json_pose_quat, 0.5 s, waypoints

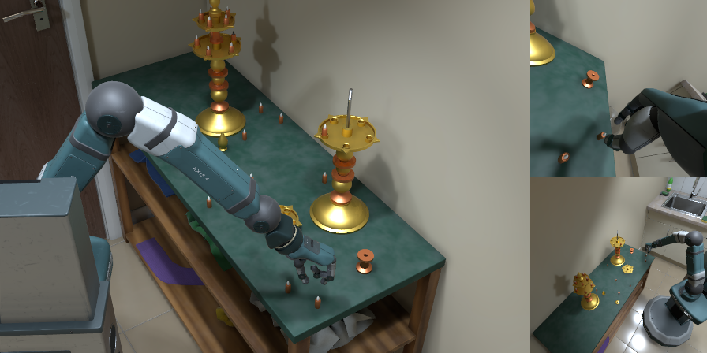R 41 -553 86, 2 -1 -100, -10 -100 0, 13, tips 15 27 124, 15 66 125, 7 43 74. Base. Camera -988 -404 1253, 76 -3 -65, -4 -100 0
{"arm": {"position": [0.041, -0.553, 0.086], "rotation": [0.002, 0.999, -0.049, 0.012], "gripper": 0.013, "thumb": [0.015, 0.027, 0.124], "index": [0.015, 0.066, 0.125], "middle": [0.007, 0.043, 0.074]}, "base": [0.000, 0.000, 0.000]}

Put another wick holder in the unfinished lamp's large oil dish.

{"arm": {"position": [0.027, -0.554, 0.060], "rotation": [0.002, 0.999, -0.044, -0.001], "middle": [0.007, 0.043, 0.073]}}
